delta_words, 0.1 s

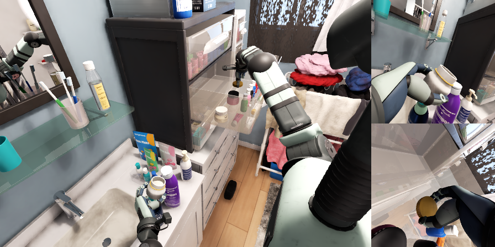R 259 474 980, 2 100 2, 24 -2 97, 46, tips 13 9 105, 20 69 105, 5 68 105, -9 35 48. L -141 574 390, 37 31 88, 86 24 -45, 56, tips 12 -6 105, 20 -75 105, 6 -74 105, -9 -36 46. Camera 774, -4 60 80, 100 7 0

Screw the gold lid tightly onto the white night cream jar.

R left 10 up 36 near 23 tipaway 2 ccw 11 tipright 4 close 15t502532492i498483497m500484496r500500500 L near 1 tipaway 0 close 15t503466493i499518499m500517497r500500500
